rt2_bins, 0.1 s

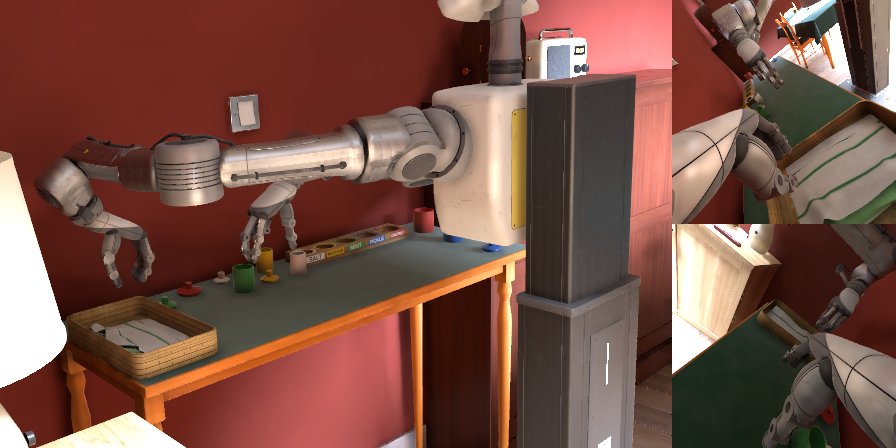R 475 259 126, 2 0 -100, 0 100 0, 103, tips 9 -9 133, 26 111 135, 7 110 135, -11 43 72. L 538 571 127, 0 0 -100, 0 100 0, 31, tips 15 -27 134, 25 -75 135, 6 -75 135, -11 -76 132. Base. Camera -878 1259 596, 73 -64 -24, -67 -74 -4

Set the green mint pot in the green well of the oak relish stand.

0 140 128 127 127 122 128 23 128 128 128 128 129 128 128 125 128 128 128 128 128 128 128 128 128 128 177 128 128 128 128 128 128 128 128 128 128 128 128 128 128 128
